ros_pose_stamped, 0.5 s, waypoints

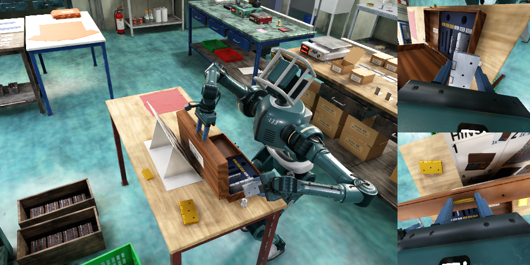R 480 10 284, 16 0 -99, 0 -100 0, 50. L 336 281 144, 1 -71 -71, 1 71 -71, 53. Base. Camera 965 970 1066, -36 -73 -58, -90 43 2
right_pose: {position: {x: 0.4796, y: 0.0105, z: 0.2838}, orientation: {x: -0.997, y: 0.000, z: -0.081, w: 0.000}}
right_gripper: {position: 0.0498}
left_pose: {position: {x: 0.3361, y: 0.2811, z: 0.1440}, orientation: {x: 0.001, y: 0.924, z: -0.383, w: 0.004}}
left_gripper: {position: 0.0532}
base: {forward: 0.0000, left: 0.0000, turn_left: 0.000}

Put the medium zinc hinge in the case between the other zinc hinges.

right_pose: {position: {x: 0.4986, y: 0.0108, z: 0.2784}, orientation: {x: -0.995, y: 0.000, z: -0.103, w: 0.000}}
right_gripper: {position: 0.0720}
left_pose: {position: {x: 0.3358, y: 0.2811, z: 0.1447}, orientation: {x: 0.001, y: 0.924, z: -0.383, w: 0.005}}
left_gripper: {position: 0.0432}
base: {forward: -0.0002, left: -0.0001, turn_left: 0.000}
